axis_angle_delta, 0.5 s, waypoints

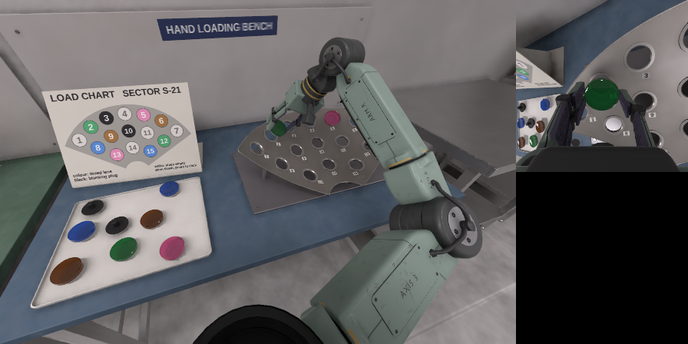R 789 -68 1029, 35 43 -83, 16 -90 -39, 56. Base. Head 0 42. Camera 239 0 1335, 74 0 -67, 0 -100 0

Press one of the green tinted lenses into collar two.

position: 0.8 1.1 -1.9; rotation: 0.78 -0.63 0.03 0.6; gripper: 4.7
base: 0.0 0.0 0.0
